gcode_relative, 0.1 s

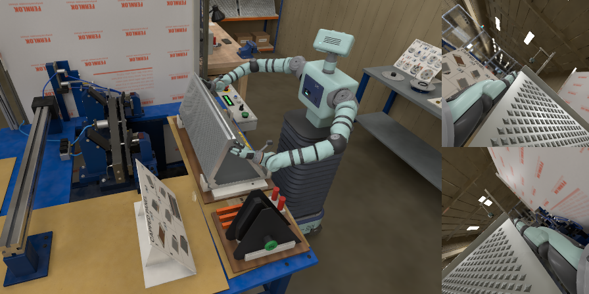R 666 -287 1166, 45 88 13, 85 -47 22, 0, tips 54 81 67, 19 54 77, 4 48 76. L 666 278 1166, 45 -88 13, -85 -47 -22, 0, tips 53 -81 67, 19 -53 77, 4 -48 76. Base. Camera 1090 1257 1984, -28 -73 -62, -95 31 5

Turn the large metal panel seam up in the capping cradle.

T1 G91 G1 X-1.3 Y-5.8 Z-3.5
T1 M100 (index) 0.0 6.1 4.2
T1 M100 (middle) 0.0 8.2 6.4
T2 G91 G1 X-0.8 Y6.6 Z-2.5 A-0.3 B-0.2 C0.0 S0.0
T2 M100 (index) 1.0 -5.0 2.2
T2 M100 (middle) 0.0 -11.4 7.5
